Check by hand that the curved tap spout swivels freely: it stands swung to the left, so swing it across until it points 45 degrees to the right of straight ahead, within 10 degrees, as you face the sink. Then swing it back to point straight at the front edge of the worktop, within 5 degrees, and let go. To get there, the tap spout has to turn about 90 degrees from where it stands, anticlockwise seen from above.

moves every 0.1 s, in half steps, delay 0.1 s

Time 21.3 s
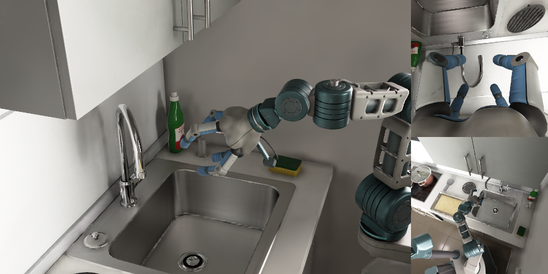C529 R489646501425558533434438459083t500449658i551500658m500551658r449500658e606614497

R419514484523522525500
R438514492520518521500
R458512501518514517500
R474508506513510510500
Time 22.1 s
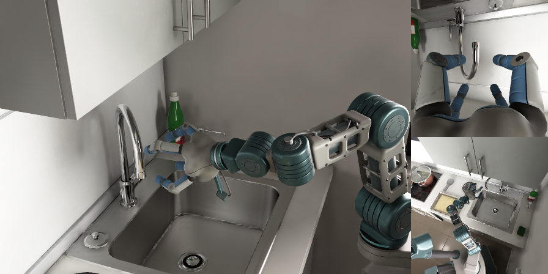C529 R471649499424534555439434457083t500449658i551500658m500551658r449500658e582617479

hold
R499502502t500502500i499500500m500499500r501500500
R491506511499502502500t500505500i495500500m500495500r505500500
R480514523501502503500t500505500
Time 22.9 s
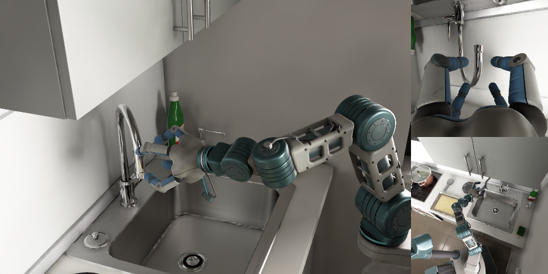C529 R462655509424530557440433456069t500457658i545500658m500545658r455500658e576619481

R447520544t500501500i498500500m500498500r502500500
R458516534502498504500t500506500i494500500m500494500r506500500
R471510523t500511500i489500500m500489500r511500500
R485506514t500512500i488500500m500488500r512500500
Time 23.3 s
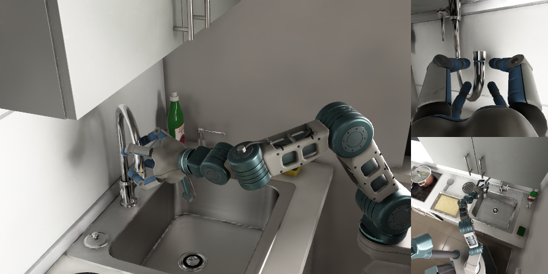C529 R451659518423527558443432455058t500462658i539500657m500539657r461500657e567624483

R493500505t500512500i488500500m500488500r512500500
Rt500510500i489500500m500489500r511500500
Rt500503499i495500499m500495499r505500499
R502500501t500503500i496500500m500496500r504500500
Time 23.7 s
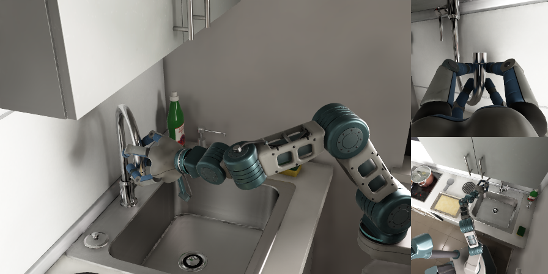C529 R449660519422526557443432454029t500477658i525500657m500525657r475500657e565625484

Rt500503499i496500499m500496499r504500499
Rt500507497i491500496m500491496r509500496
Rt500501499i498500499m500498499r502500499
R505498503t500503499i494500498m500495498r505500498
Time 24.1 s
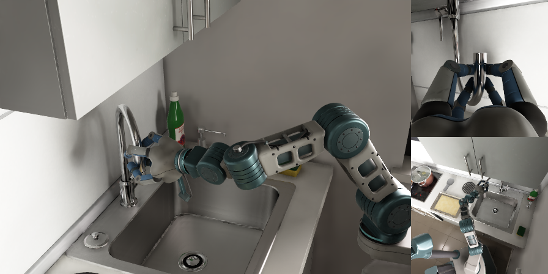C529 R449660519422526557443432454019t500480656i520500656m500519655r481500655e565625484

R515498506500498500500t500505498i490500496m500493497r507500497
R532498516500492500500t500506498m500492497r508500497
R552498530500488500500t500506498i490500495m500493497r507500497
R568498546500484500500t500506498i489500495
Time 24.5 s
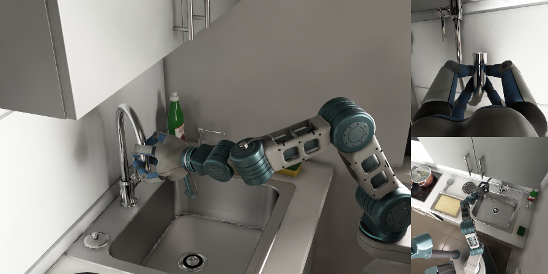C529 R454660522420526555445432452012t500482655i518500655m500513653r484500654e569623487

R575498559500480500500t500504498i492500496m500497499
R575498570500478500500t500502499i495500498m501500500r502500499
R569498581500478500500t500500499i499500499m500502501r499500500
R559498587501480498500t500499500i501500500m500504501r498500501
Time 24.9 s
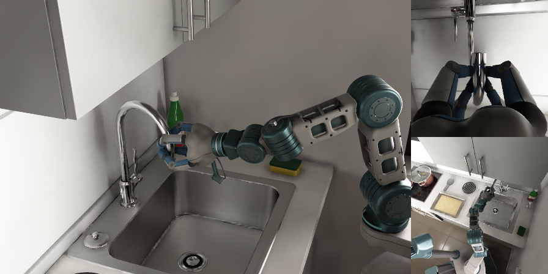C529 R468660535413525543453431445010t500483655i516500654m500512653r485500654e587616501

R549500592501480498500i502499501m500504502r497499502
R536500599498478499500t500502499i498499499m501500500r500499500
R525500606498478499500t500505498i493499497m500494497r506500497
R512500608501478498500i493499497
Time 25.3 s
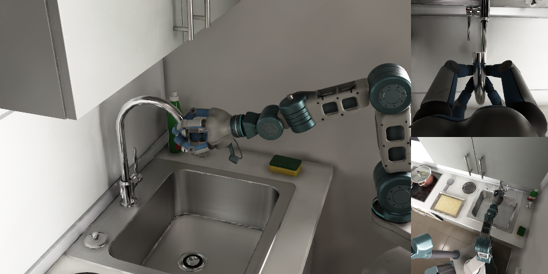C529 R476660554408526529461431438015t500481656i518500655m500516654r483500655e600615516

R500500608501478498500t500505498i493499497m500494497r506500497
R493498602500480500500i495499498m500496498r503500499
R490498586500484500500t500503499i497499499m500498500r501500500
R491498564500488500500t500502499i499499500m500499500r499500501
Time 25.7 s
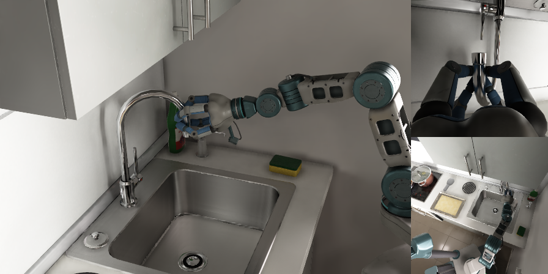C529 R475660573405526515471432433011t500483655i516500654m500513653r487500653e599620532

R496498544500494500500t500501500i501499501m500501501r498500501
R501500531500498500500t500501500i502499501m500502501r497500501
R505500519t500499500i503499501m500503501r496500501
R506498506i503499501r496500502
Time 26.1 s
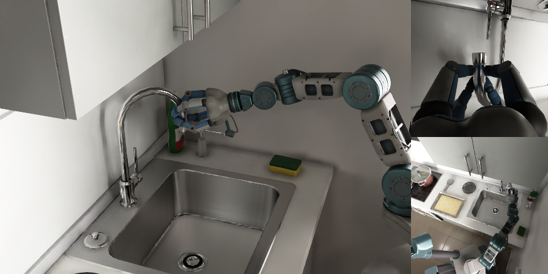C529 R473660580404526510474432431015t500482656i518500656m500516655r485500655e595624540

R510498494500504500500t500499500m500502501
R513498473500508500500t500501500i499499500m500499500r499500501
R518498448498512499500t500503499i495499498m500496498r503500499
R519500423498516499500m500495497
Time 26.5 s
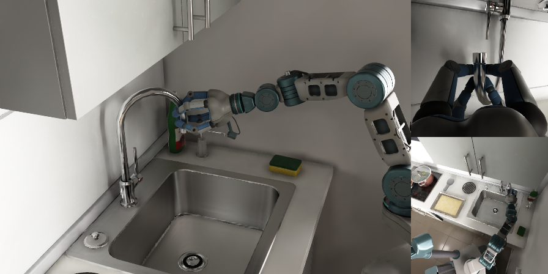C529 R475660577404526514472432432020t500480657i521500657m500519656r482500656e597622538

R514500407500520500500i496500499m500496498
R507500403500520500500t500502499i498500499m500498499r499500500
R497500408500518500500i499500500m500499500
R490500421500516500500t500501500m500500501r498500501
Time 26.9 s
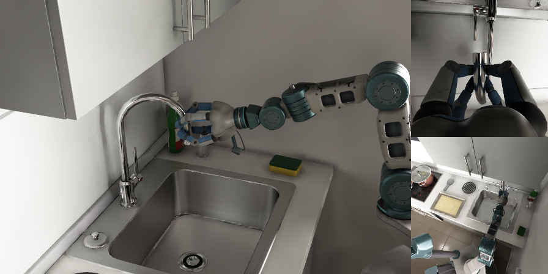C529 R477660558407525526463432437018t500480657i520500657m500517655r483500655e602616523

R487498435501514498500
R487498451499512497500i499500499
R490500469498508499500t500501500m500502501r498500501
R494500483
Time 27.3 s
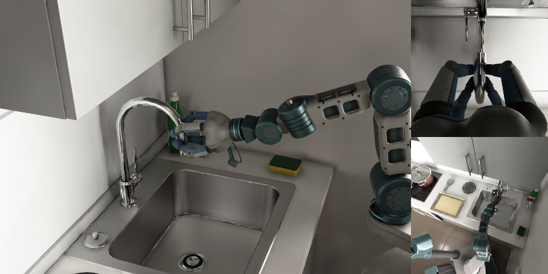C529 R475660546410526535457432441019t500480657i521500657m500518656r482500656e600615513

Ri500500499
Rt500500499
Rm500501500r499500500
hold
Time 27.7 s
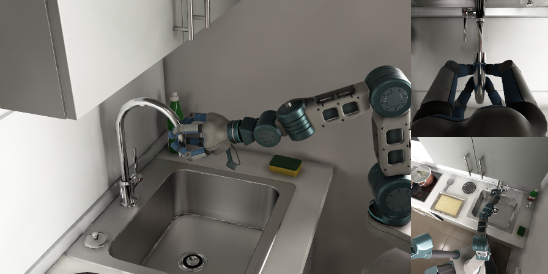C529 R475660545410526535457432441021t500480657i521500657m500519657r481500657e598615511

Ri500500501
R503500499i500500501
Rt500499500i501500500
R503498499t500497500i503500499m500503500r497500500
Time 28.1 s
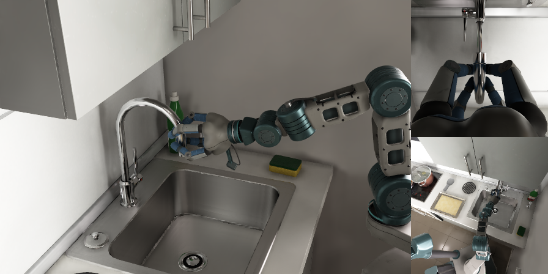C529 R475660545410526535457432441022t500479657i522500658m500520657r480500657e598615511

Rt500495500i505500499m500505500r495500500
Rt500482501i518500500m500517501r483500501
R501500498t500471501i528500501m500528501r472500501
R506498497t500466500i535500500m500536500r464500500
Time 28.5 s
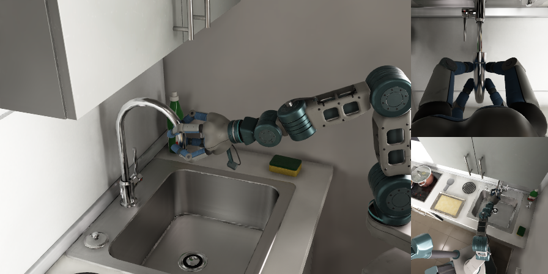C529 R475659545410526535457432441045t500467658i533500657m500530657r470500657e599615511

R515494495t500465500i538500500m500539500r461500500
R531490490t500465499i539500499m500540499r461500499
R544484484t500472500i530500500m500535499r466500499
R560474476i521500499m500523499r477500499
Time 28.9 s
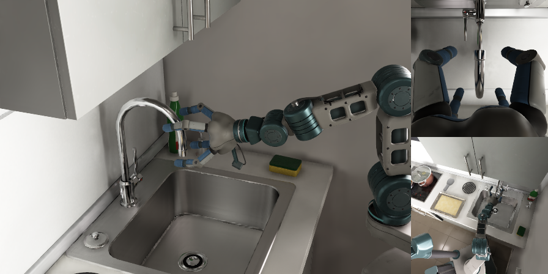C529 R479658543410526535457432441137t500421658i578500658m500577659r424500658e602614511

R570468471t500490499
R575462469
R571458472t500497500i502500500e584510511
R563458474
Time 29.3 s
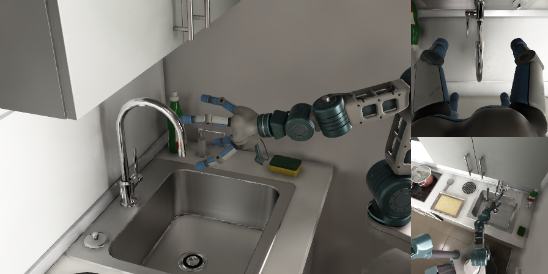C529 R494651537410526535457432441161t500407657i593500657m500593657r407500657e619614510

R553464480
R537472484
R522482490
R511492497
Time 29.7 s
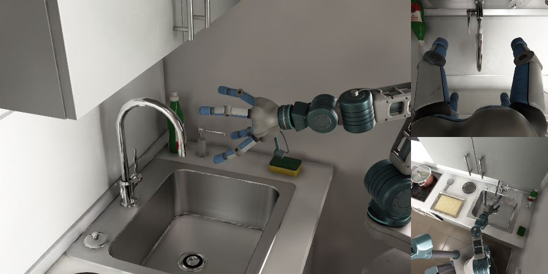C529 R504644533410526535457432441161t500406658i594500657m500594657r406500657e632617513

hold
hold
hold
hold
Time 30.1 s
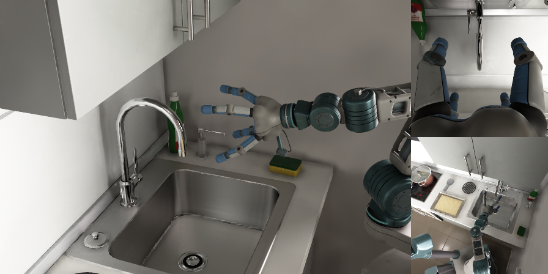C529 R505643533410526535457432441161t500406658i594500657m500594657r406500657e633618514

hold
hold
hold
hold
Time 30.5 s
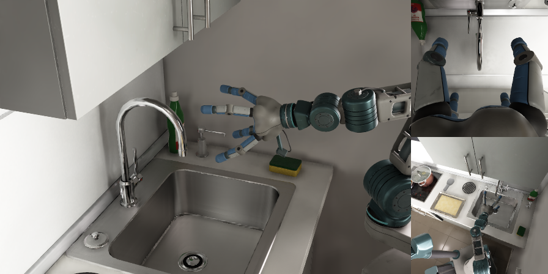C529 R505643533410526535457432441161t500406658i594500657m500594657r406500657e633618514

hold
hold
hold
hold
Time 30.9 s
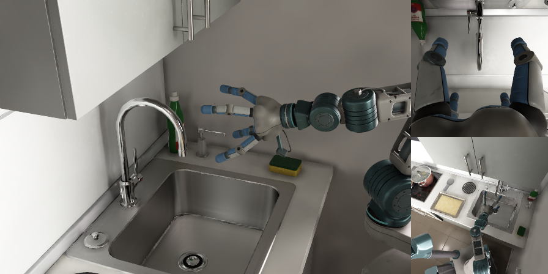C529 R505643533410526535457432441161t500406658i594500657m500594657r406500657e633618514

hold
hold
hold
hold
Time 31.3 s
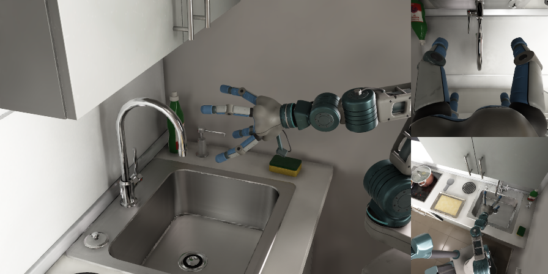C529 R505643533410526535457432441161t500406658i594500657m500594657r406500657e633618514

done
